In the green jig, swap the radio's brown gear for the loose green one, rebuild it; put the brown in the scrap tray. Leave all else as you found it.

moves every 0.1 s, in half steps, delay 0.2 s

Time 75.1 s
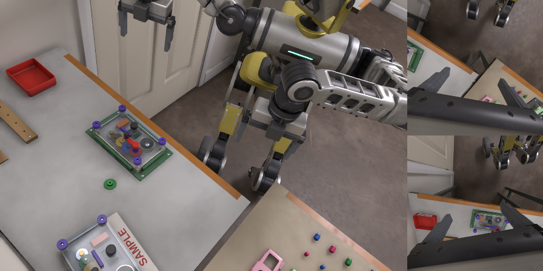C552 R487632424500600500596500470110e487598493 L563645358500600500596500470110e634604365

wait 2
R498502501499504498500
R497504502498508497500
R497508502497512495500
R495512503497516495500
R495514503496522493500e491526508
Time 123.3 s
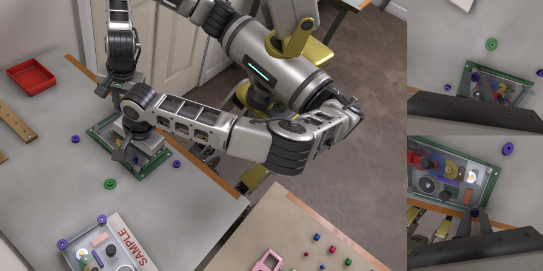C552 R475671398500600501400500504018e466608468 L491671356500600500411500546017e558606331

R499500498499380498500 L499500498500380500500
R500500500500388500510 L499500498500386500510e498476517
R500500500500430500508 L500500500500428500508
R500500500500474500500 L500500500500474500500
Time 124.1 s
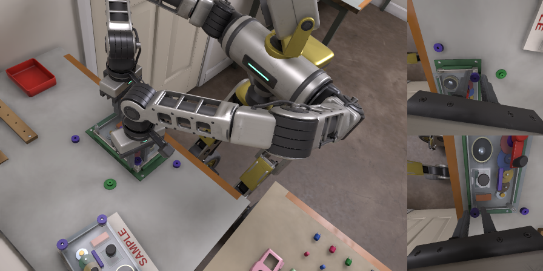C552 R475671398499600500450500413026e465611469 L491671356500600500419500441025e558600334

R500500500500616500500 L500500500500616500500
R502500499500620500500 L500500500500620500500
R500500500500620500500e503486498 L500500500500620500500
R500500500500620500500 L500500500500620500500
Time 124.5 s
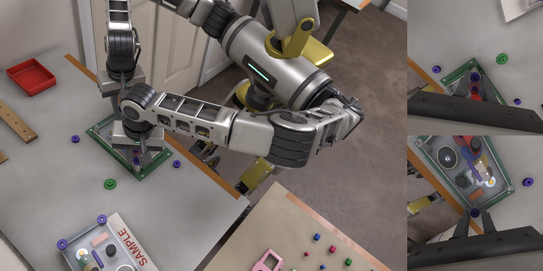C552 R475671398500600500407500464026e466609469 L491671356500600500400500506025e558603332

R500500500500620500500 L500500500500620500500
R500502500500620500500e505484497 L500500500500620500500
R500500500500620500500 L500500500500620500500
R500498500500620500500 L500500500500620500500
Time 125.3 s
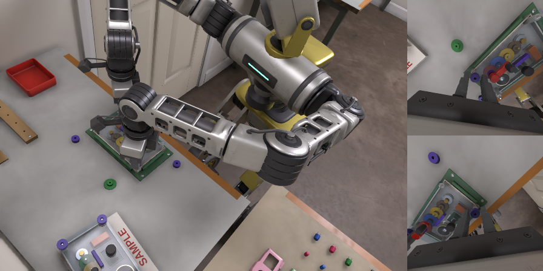C552 R475671398500600500486500599026e467604468 L491671356500600500528500596025e557611329

R500500500502620499500 L500500500500620500500e501508497
R500500500502612499474e509480495 L500500500501612502475
R500500500500570500500 L500500500500572500500
R500500500500526500500 L500500500500526500500
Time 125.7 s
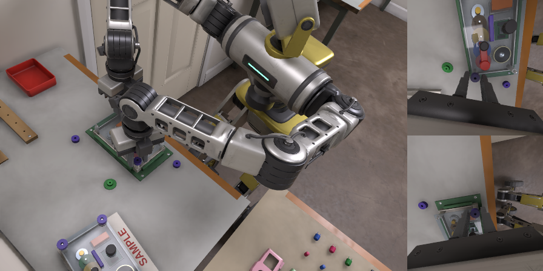C552 R475671398501600500567499574026e468601468 L491671356500600500592500539024e557614328

L500500500500504500500
R500500500500492500500 L500500500500492500500
R500500500498450501500 L500500500500450500500
R500500500498404501500 L500500500500406500500
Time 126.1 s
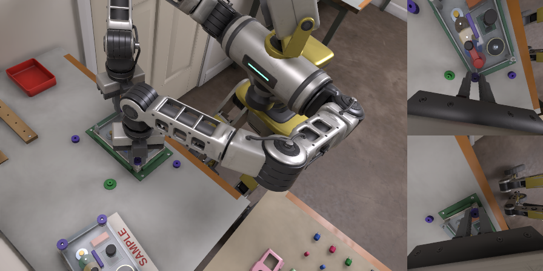C552 R475671398501600500581499558017e469599467 L491671356500600500598500519018e557614328

R500500500500384500500 L500500500500384500500
R500500500500380500500e496512500 L500500500500380500500
R500500500498380501500 L500500500500380500500e501482506
R500500500500380500500 L500500500500380500500
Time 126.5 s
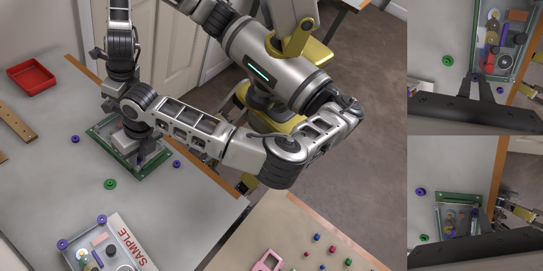C552 R475671398501600500526499597017e468602468 L491671356500600500564500577018e557613328

R500500500500380500500 L500500500500380500500
R500500500500380500500 L500500500500380500500
R500500500500380500500e497508502 L500500500500380500500
R500500500500380500500 L500500500500378500500
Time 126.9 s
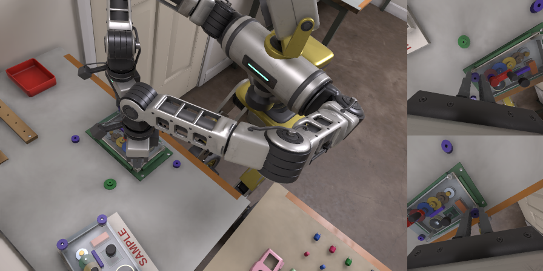C552 R475671398500600500441500581017e467605468 L491671356500600500480500598018e557610329

R500500500500380500500 L500500500500378500500
R500500500500380500500 L500500500500380500500
R500500500500378500500e498508501 L500500500500380500500e501476513
R500500500500378500500 L500500500500380500500
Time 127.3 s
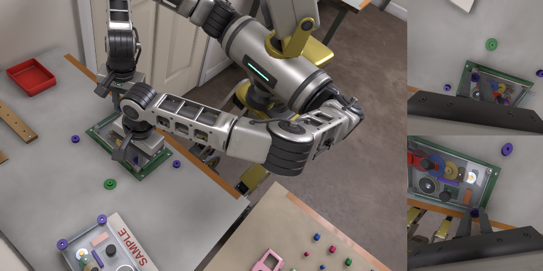C552 R475671398500600500400500505017e466608469 L491671356500600500411500545018e557606331

R500500500500380500500 L500500500500380500500
R500500500500388500510 L500500500500388500510
R500500500500430500508 L500500500500430500508
R500500500500474500500 L500500500500474500500
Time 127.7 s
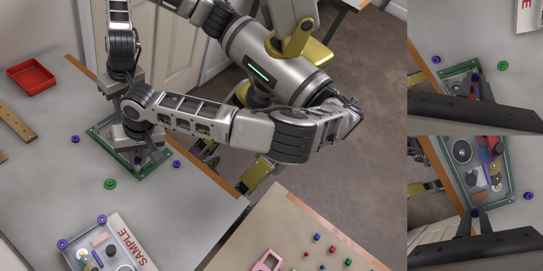C552 R475671398500600500434500425017e465610469 L491671356500600500409500459018e558602333

hold
R500500500500508500500e502492499 L500500500500508500500
R500500500500550500500e503488496 L500500500500550500500
R501500497500594500500 L500500500500594500500
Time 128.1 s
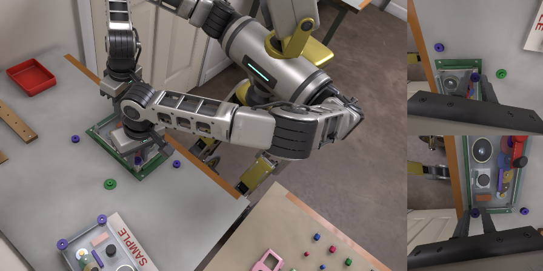C552 R475671398500600500451500413025e465612469 L491671356500600500419500442026e558600334

R500500500500616500500 L499502498500616500500
R500500500500620500500e504486500 L500500500500620500500
R500500500500622500500 L500500500500620500500
R500500500500622500500 L500500500500620500500
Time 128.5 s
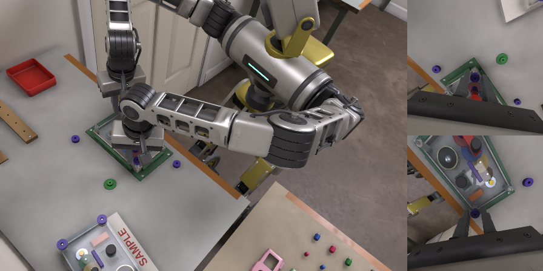C552 R475671398499600500407500464025e465610469 L490671356500600500400500506026e557603332

R500500500500620500500e504486500 L499500498500620500500
R500500500500620500500 L500500500500622500500
R500498500500620500500 L500500500500620500500
R500500500500620500500e504486500 L500500500500620500500
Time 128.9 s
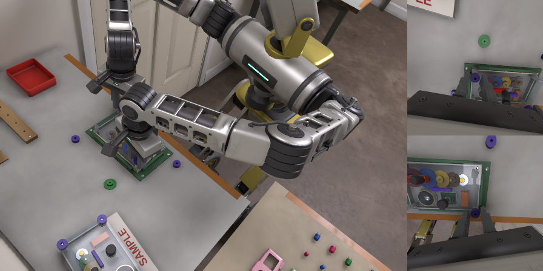C552 R475671398500600500414500550025e466607468 L490671356500600500442500582026e557608330

R500500500500620500500 L500500500500620500500
R500500500500620500500 L502500499500620500500
R500500500500620500500e506482499 L500500500500620500500e501508497
R500500500500620500500 L500500500500620500500
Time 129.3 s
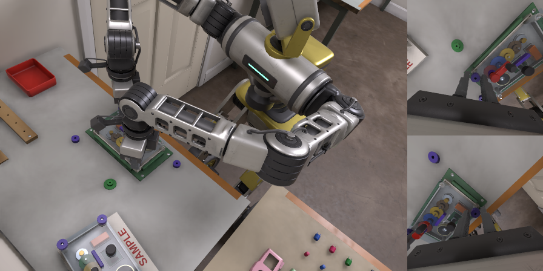C552 R475671398500600500485500599025e467604468 L491671356500600500528500596026e557611329

R500500500500620500500 L501500502500620500500
R500500500500612500475 L500502500500612500474
R500500500500570500500 L500500500500572500500
R500500500500526500500 L500500500
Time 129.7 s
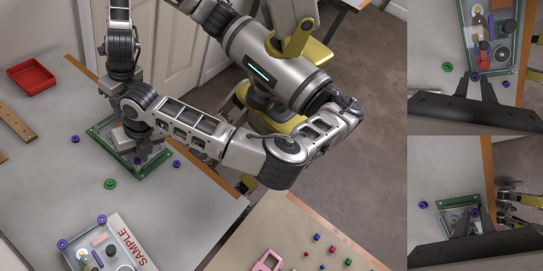C552 R475671398500600500567500574023e469601468 L491671356500600500592500539026e557614328

hold
hold
L500500500500500500500
hold
hold
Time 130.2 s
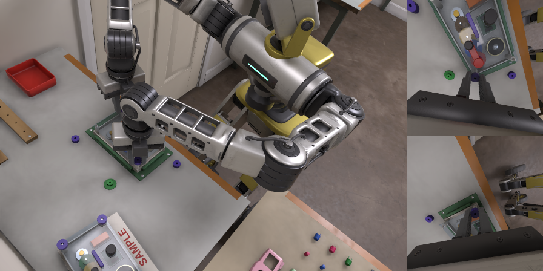C552 R475671398500600500581500558018e469600468 L491671356500600500598500519018e557615328

R500500500500450500500e499502498 L500500500500450500500
R500500500500400500500 L500500500500400500500
R500500500500382500500 L500500500500382500500
R500500500500382500500e494512501 L500500500500380500500e501486506
R500500500500380500500 L500500500500380500500
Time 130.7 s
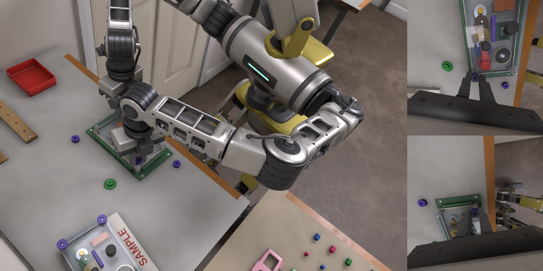C552 R475671398500600500546500589018e468601468 L491671356500600500579500561018e557614328

R500500500500378500500 L500500500500380500500
R500500500500380500500 L500500500500380500500
R500500500500380500500e497510502 L500500500500380500500e501480506
R500500500500380500500 L500500500500380500500
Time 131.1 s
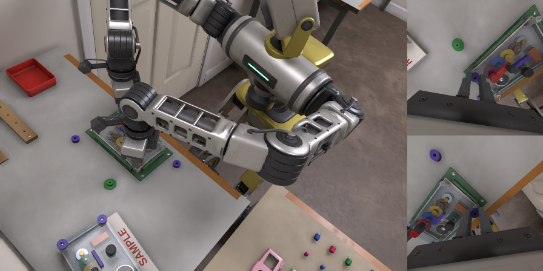C552 R475671398500600500460500592018e467604468 L491671356500600500502500600018e557611329

R499500498500380500500 L500500500500380500500
R499500498500380500500 L500500500500380500500
R499500498500380500500e498508501 L500500500500378500500
R500500500500380500500 L500500500500378500500
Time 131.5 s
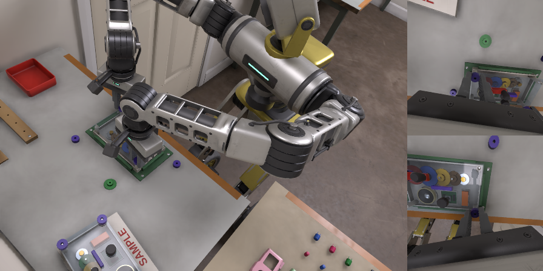C552 R475671398500600500404500526018e466607469 L491671356500600500423500564018e557607330

R500500500500378500500 L500500500500380500500
R500500500500378500500e497508502 L500500500500380500500e499474514
R500500500500388500510 L500500500500388500510
R500500500500430500508 L500500500500430500508
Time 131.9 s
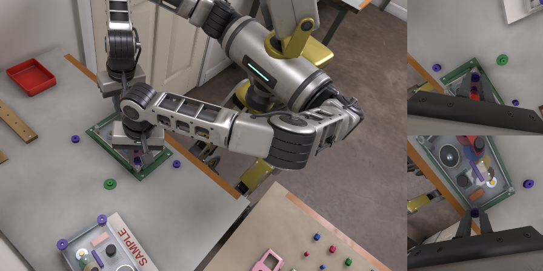C552 R475671398500600500419500441018e465610469 L491671356500600500402500480018e558604332

R500500500500474500500 L499500498500474500500
hold
R500500500500508500500 L500500500500508500500
R500500500500550500500 L501500502500550500500
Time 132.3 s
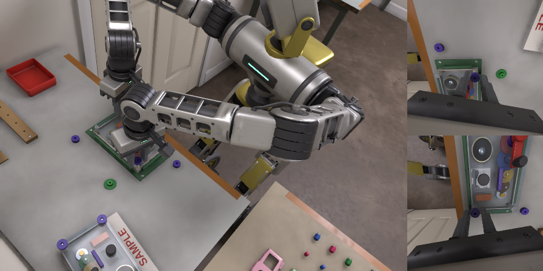C552 R475671398499600500451500413026e465611469 L491671356500600500419500441026e558600334

R500500500500596500500e503488498 L500500500500596500500
R500500500500616500500 L500500500500616500500
R500500500500620500500 L500500500500620500500
R500500500500620500500e503488498 L500500500498620501500
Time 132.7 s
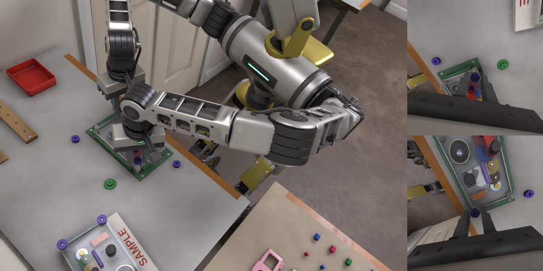C552 R475671398500600500417500444026e465610469 L491671356500600501401500484026e558602333

R500500500500620500500 L499502498498620501500
R500498500500620500500 L500500500500620500500
R500500500500620500500e504486500 L500500500500620500500
R500500500500620500500 L500500500500620500500
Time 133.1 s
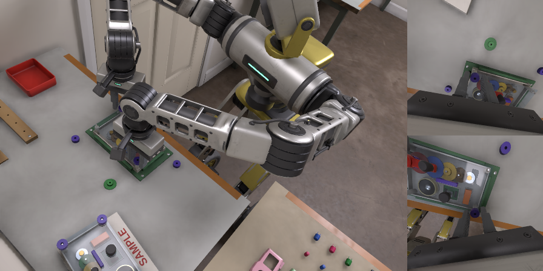C552 R475671398500600500405500530026e466608469 L491671356500600500426500567026e557607330

R502500499500620500500 L500500500500620500500
R500500500500620500500e505484497 L500500500500620500500
R500500500500620500500 L500500500500620500500
R500500500500622500500 L500500500500620500500
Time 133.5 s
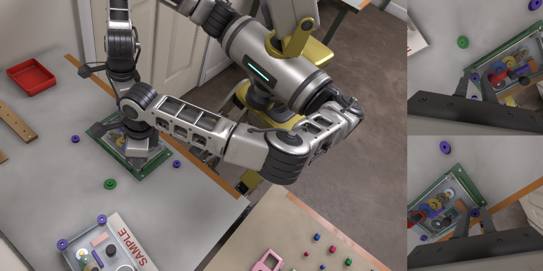C552 R475671398500600500463500593026e467605468 L490671356500600500505500600026e557610329

R500500500500622500500e508482498 L500500500500620500500
R500500500500620500500 L500500500500620500500
R500500500500610500474 L500500500500612500474e499508498
R500500500500570500500 L500502500500572500500
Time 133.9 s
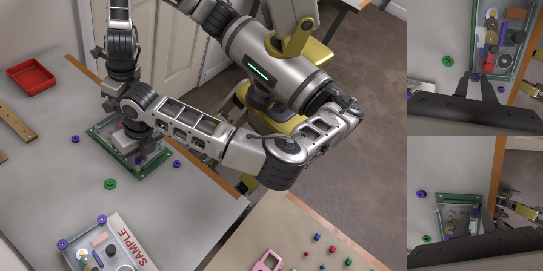C552 R475671398500600500550500586026e468602468 L491671356500600500581500558026e557614328

L500500500
R500500500502504499500 L500500500500504500500
R500500500500492500500 L500500500500492500500
R500500500500450500500 L500500500500450500500
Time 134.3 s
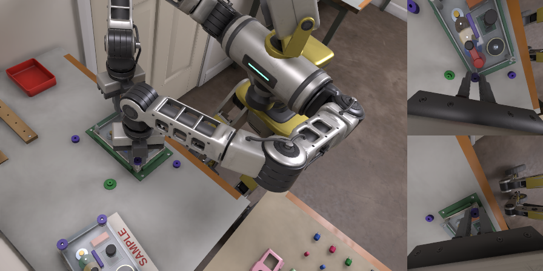C552 R475671398500600500581500558018e469599468 L491671356500600500598500519019e557615328

R500500500500406500500 L500500500500406500500
R500500500500386500500e496514500 L500500500500384500500
R500500500500380500500 L500500500500380500500e501480506
R500500500500380500500 L500500500500380500500
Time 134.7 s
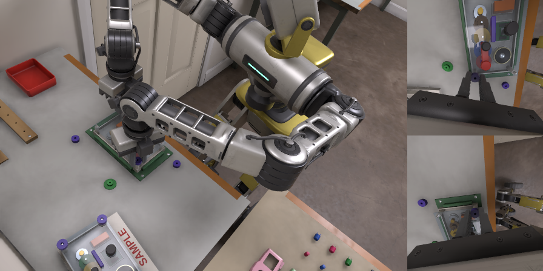C552 R475671398500600500546500589018e468601468 L491671356500600500579500561019e557614328

R500500500500380500500 L500500500500380500500
R500500500500380500500 L500500500500380500500
R500500500500380500500e497510502 L500500500500380500500
R500500500500380500500 L500500500500380500500
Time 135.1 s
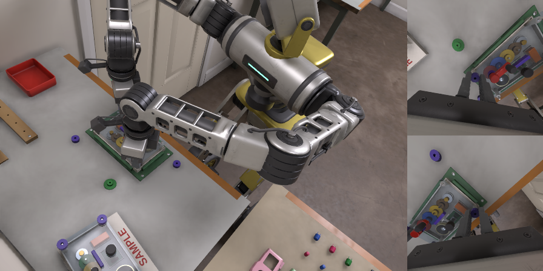C552 R475671398500600500460500592018e467604468 L491671356500600500502500600019e557610329

R500500500500378500500 L500500500500378500500
R500500500500378500500e497510502 L500500500500378500500
R500500500500380500500 L500500500500380500500
R500500500500380500500 L500500500500380500500
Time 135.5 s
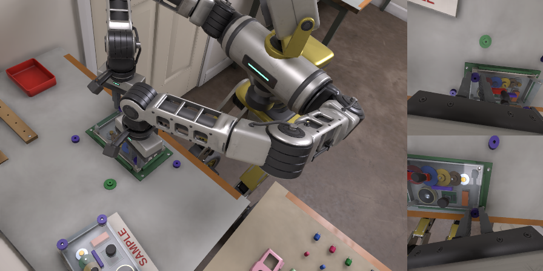C552 R475671398500600500403500526018e466607469 L491671356500600500423500564019e557607330

R500500500500380500500 L500500500500380500500
R500500500500380500500e498506501 L500500500500380500500e499476514
R500500500500388500510 L500500500500388500510
R500500500500430500508 L500500500500430500507
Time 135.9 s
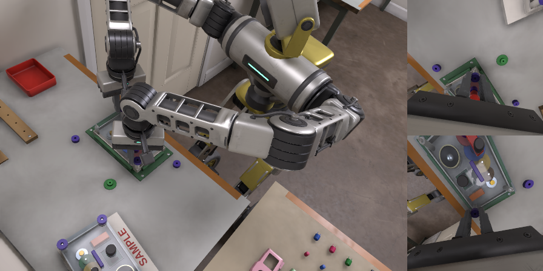C552 R475671398500600500419500441018e465610469 L491671356500600500402500480019e558604332

R500500500500474500500 L498500501500474500500
hold
R500500500500508500500 L500500500500508500500
R500500500500550500500 L502500499500550500500
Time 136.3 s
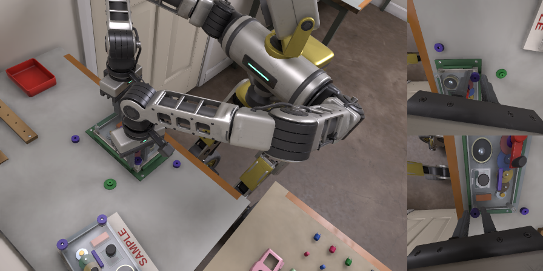C552 R475671398500600500451500413026e465611469 L490671356500600500419500441026e558600334

R500500500500594500500e503490498 L502500499500594500500
R499500498500616500500 L500500500500616500500
R500500500500620500500 L500500500500620500500
R500500500500620500500e503486498 L499500498500620500500
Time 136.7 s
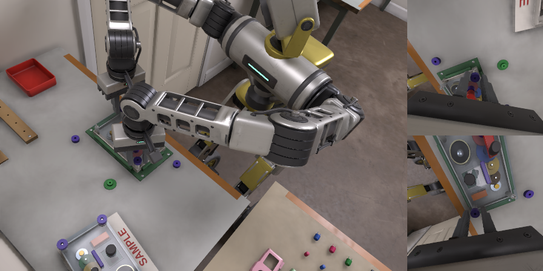C552 R475671398500600500417500444026e465610469 L491671356500600500401500484026e558602333

R500500500500620500500 L500500500500620500500
R500500500500620500500 L500500500500620500500
R500500500500620500500e504486500 L500500500500622500500
R500500500500620500500 L500500500500620500500
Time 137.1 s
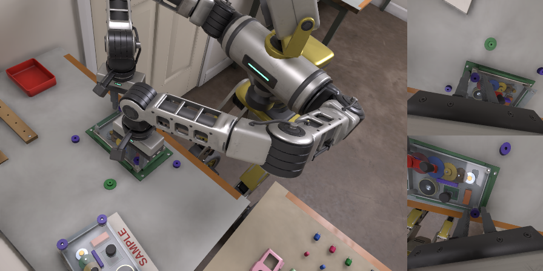C552 R475671398500600500405500530026e466608469 L491671356500600500425500567026e557607330

R500500500500622500500 L500500500500620500500
R500500500500622500500e506484499 L500500500500620500500
R500500500500620500500 L500500500500620500500e501506497
R500500500500620500500 L500500500500620500500
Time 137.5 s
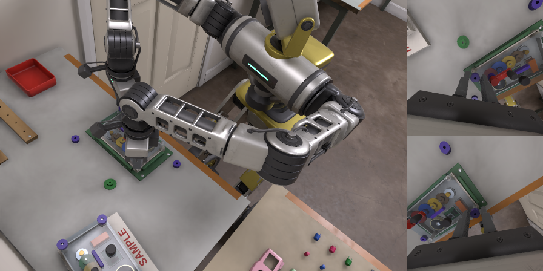C552 R475671398500600500464500593026e467605468 L491671356500600500506500600026e557611329

R500500500500620500500 L498500501500620500500
R500500500500620500500 L500502500500620500500
R500500500500612500474e509480495 L502500499500612500474
R500500500500570500500 L500500500500572500500
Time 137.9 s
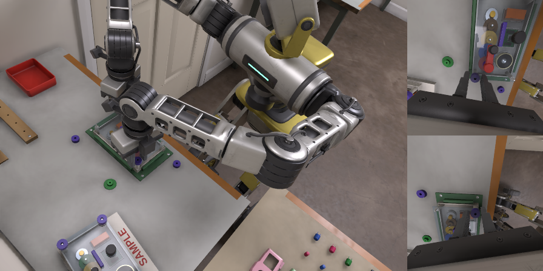C552 R475671398500600500550500587026e468602468 L490671356500600500581500558026e557613328

R500498500500526500500
hold
L500500500500500500500
hold
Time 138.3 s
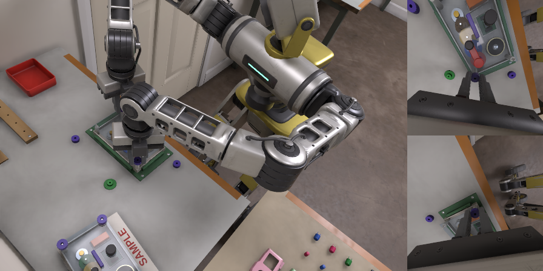C552 R475671398500600500582500558019e469599468 L491671356500600500598500519018e557615328

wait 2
R500500500500450500500 L500500500500450500500
R500500500500400500500 L500500500500400500500
R500500500500382500500 L500500500500382500500
R500500500500380500500e495512503 L500500500500380500500
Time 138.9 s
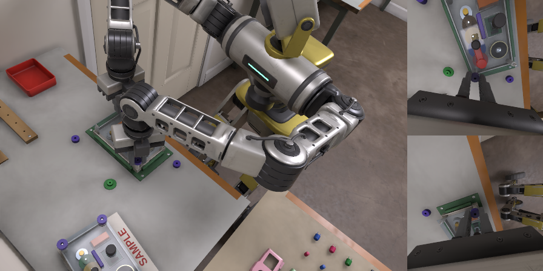C552 R475671398500600500565500576019e469600468 L491671356500600500591500543018e557614328

R500500500500380500500 L500500500500380500500
R500498500500380500500 L500500500500380500500e501482506
R500498500500380500500 L500500500500380500500
R500500500500380500500 L500500500500380500500
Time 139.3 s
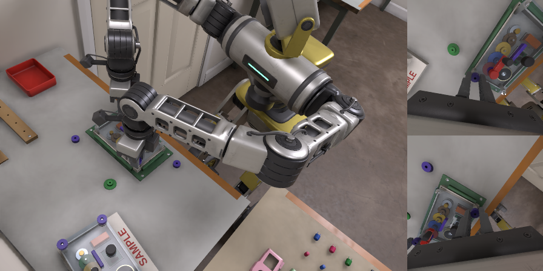C552 R475671398500600500482500598019e467603468 L491671356500600500524500597018e557612328

R500500500500380500500e497508502 L500500500500380500500
R500500500500380500500 L500500500500378500500
R500500500500380500500 L500500500500378500500
R500500500500380500500 L500500500500380500500
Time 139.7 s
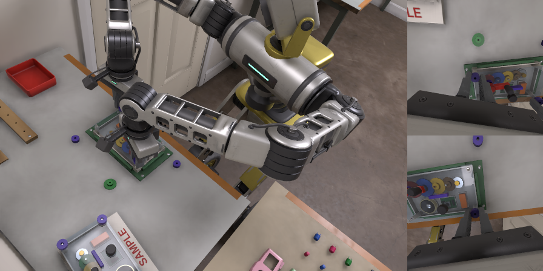C552 R475671398500600500412500547019e466607469 L491671356500600500439500580018e557608330

R500498500500378500500e498508501 L500500500500380500500
R500498500500378500500 L500500500500380500500e501476513
R500498500500380500500 L500500500500380500500
R500500500500388500510 L500500500499388498510
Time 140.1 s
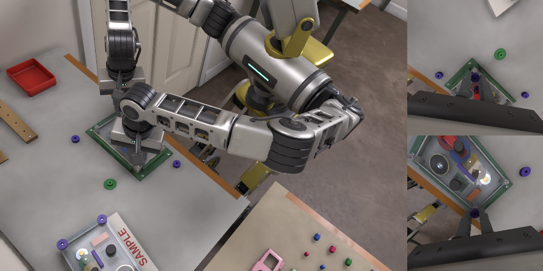C552 R475671398500600500408500460019e466609469 L491671356500600501400500502018e558605331

R500500500500430500507 L500500500499430498507
R500500500499474498500 L498500501500474500500
hold
R500500500500508500500 L500500500500508500500
